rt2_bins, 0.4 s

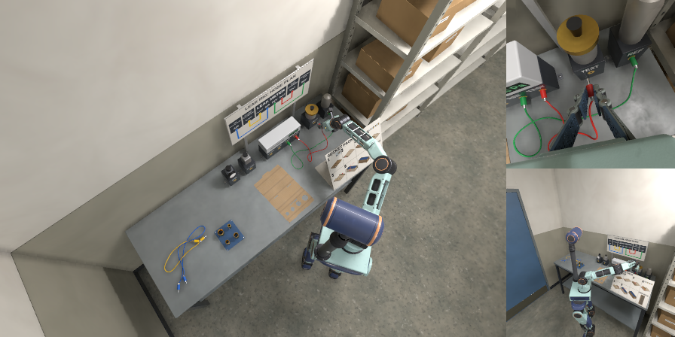R 705 315 1010, 33 37 -86, 76 -65 1, 14. Base. Camera -353 333 2737, 34 17 -92, 31 -95 -6

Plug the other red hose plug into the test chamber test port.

0 134 129 87 131 130 140 255 128 128 128
